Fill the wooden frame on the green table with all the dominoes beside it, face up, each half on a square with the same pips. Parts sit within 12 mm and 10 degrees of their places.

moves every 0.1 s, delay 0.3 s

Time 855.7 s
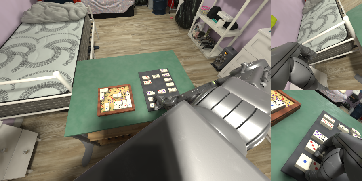C557 R534666328481598496485501599022t513515604i513563605m505536563r491534555l482533550e603573309 L373573258500600500557500418081t513510603i518411604m503410605r489410602l476412586e390550166 E465557

R501506499
R502512500501500500500t500503500i500498500
R502513499t500505500i500496500
R502509500i500496500
R500504499t500504500i500496500
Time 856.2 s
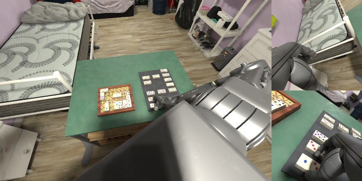C557 R534667328481598497485501599022t513515604i513562605m505536563r491534555l482533550e602574308 L373573258500600500557500418081t513510603i518411604m503410605r489410602l476412586e390550166 E465557

Rt500504500i500495500
Rt500502500i500497500
Rt501506498i501493498m500500498r500500499l501500499
Rt501511497i502489497m500500497r500500497l501500498
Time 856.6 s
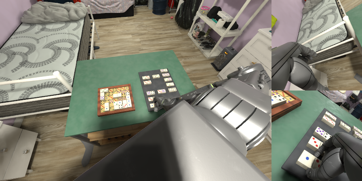C557 R535670328481598497485500599016t513520604i513559605m505536563r491534555l482533550e602576307 L373573258500600500557500418081t513510603i518411604m503410605r489410602l476412586e390550166 E465557

R501498499
R501483499t501512497i501489497m500500497l501500498
R499468500r500500498l501500498
R489466502m500500497r500500498
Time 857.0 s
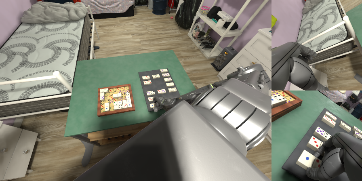C557 R535670328481598497485500599014t513520604i514557605m505537560r491534553l482533548e602576307 L373573258500600500557500418081t513510603i518411604m503410605r489410602l476412586e390550166 E465557

R476475504r500500498l500500498
R457484508e488524505
R443489511500499501500m500500497r500500498l500500498
R434491512
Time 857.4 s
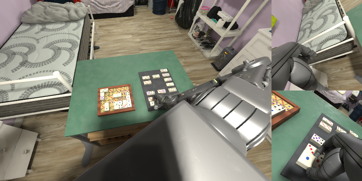C557 R530660329481598497486500599014t513521604i513557605m505537557r492533550l482533546e603571310 L373573258500600500557500418081t513510603i518411604m503410605r489410602l476412586e390550166 E465557

R431494512
R431495512500499500500
R431497512m500501499r500501499l500501499
R431498513e442541510
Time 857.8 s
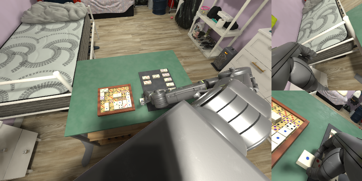C557 R510657333481598497485500599014t513521604i513557605m505537554r492533549l482533544e593587311 L373573258500600500557500418081t513510603i518411604m503410605r489410602l476412586e390550166 E465557

R431500513501499501500e438534510
R431502513
R432504512500499501500
R435505512500499500500r500501499l500501499
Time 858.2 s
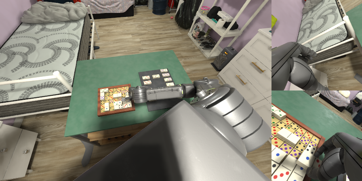C557 R483657338481598497484500599014t513521604i513557605m505538553r492534548l482534543e574603314 L373573257500600500557500418081t513510603i518411604m503410605r489410602l476412586e390550166 E465557

R441507511
R452509509
R465510507501499501500
R480507504r499501500
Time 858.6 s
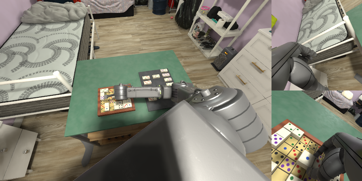C557 R463659342482598496482501598014t513521604i513557605m505538553r492535547l482535543e552610315 L373573257500600500557500418081t513510603i518411604m503410605r489410602l476412586e390550166 E465557

hold
R500501501
hold
hold
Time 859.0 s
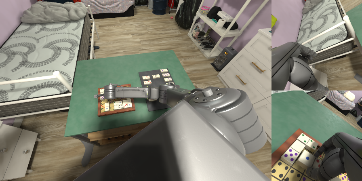C557 R454661343481598497482500598014t513521604i513557605m505538553r491536547l482535543e542611314 L373573257500600500557500418081t513510603i518411604m503410605r489410602l476412586e391550166 E465557

hold
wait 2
R502500500
hold
hold
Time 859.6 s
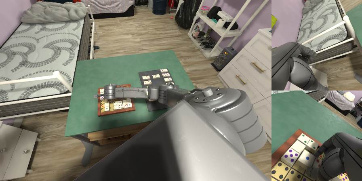C557 R454662344481598497482500598014t513521604i513557605m505538553r491536547l482535543e542611314 L373573257500600500557500418081t513510603i518411604m503410605r489410602l476412586e391550166 E465557

hold
R501501499
R501504499
R501509499
R501514499t500508498i501492498e497501499
R501513499t500503500i500497500
R501509499t500499500i500501500
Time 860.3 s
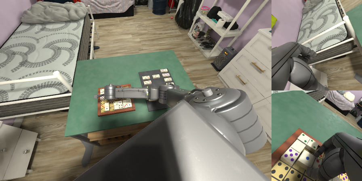C557 R454663343481598497482500598014t513521604i513557605m505538553r491536547l482535543e542612314 L373573257500600500557500418081t513510603i518411604m503410605r489410602l476412586e391550166 E465557

Rt500499500i500501500
Rt500498500i500502500
Rt500498500i500502500
hold
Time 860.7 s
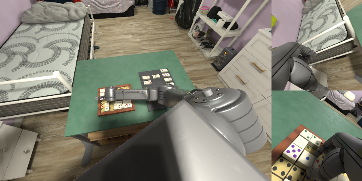C557 R454667343481598497482500598017t513519604i512559605m505538553r491536547l482535543e542612313 L373573257500600500557500418081t513510603i518411604m503410605r489410602l476412586e391550166 E465557

Ri500502500m500499503r500500502l500500502
R501497500t500499500m500500505r500499503l500499503
R501485500t500499500m500500505r500498506l501498505
R503473500m500500505l500499503
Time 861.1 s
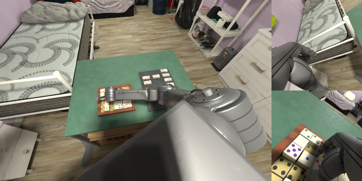C557 R454667343481598497482500598020t513517604i512562605m505537555r491536548l481535544e542612313 L373573257500600500557500418081t513510603i518411604m503410605r489410602l476412586e391550166 E465557

R514471500500500499500m500499504r500500503l500500503
R529479499500500497500t500499500r500500502
R550488498500500496500m500500502
R566494498500500495500r500500502l501500501e557486504
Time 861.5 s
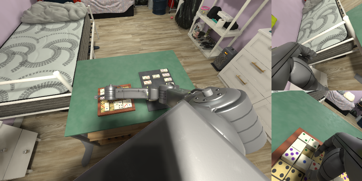C557 R456659343482598497482500598020t512517604i512562605m505536561r491534553l481533548e544611315 L373573257500600500557500418081t513510603i518411604m503410605r489410602l476412586e391550166 E465557

R576498497501500495500e565480502
R579501497501501494500e566474500
R580504496501501494500l500500501
R580506496500501494500
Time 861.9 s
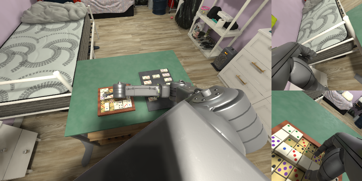C557 R478657343487599498482500598021t512516604i513562605m505536562r491534555l482533549e561606316 L373573257500600500557500418081t513510603i518411604m503410605r489410602l476412586e390551166 E465557

R580507496500500494500
R579508497500500494500
R575511497501500494500
R569513497501501495500
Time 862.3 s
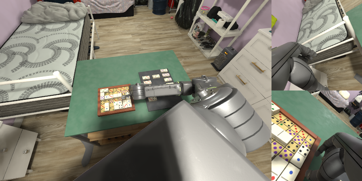C557 R505659342493600499482500598021t512516604i513562605m505536562r491534556l482533550e583595315 L373573257500600500557500418081t513510603i518411604m503410605r489410602l476412586e390551166 E465557

R557514497500500496500
R543513498500500497500
R526509499
hold
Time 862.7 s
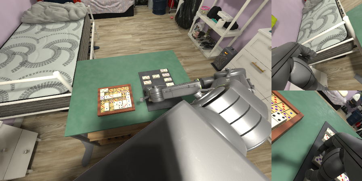C557 R526663341498600500483500599021t512516604i513562605m505536562r491534556l482533550e596581312 L373573258500600500557500418081t513510603i518411604m503410605r489410602l476412586e390550166 E465557

hold
R501500499500500499500
hold
hold
